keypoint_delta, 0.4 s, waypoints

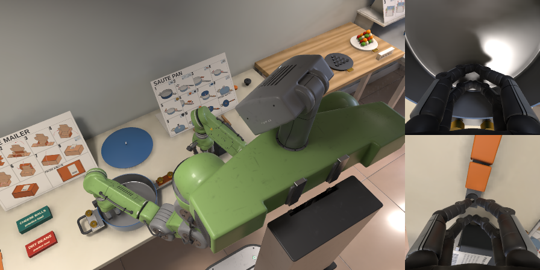R -36 1155 841, -1 100 -1, -73 0 68, 7, tips 18 -8 147, 18 14 149, -18 7 148, -18 -7 148. L -421 1203 589, -1 100 0, 55 1 -83, 0, tips 18 7 145, 18 -2 145, -18 -3 145, -18 6 145. Base. Camera 2041, -3 77 64, 100 3 0

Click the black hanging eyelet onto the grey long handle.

R498507501498499505507499496t501504498i500485495m500490496r500510496 L500511501502500500502500500t500470481i500538468m500540469r500458468 B500500500
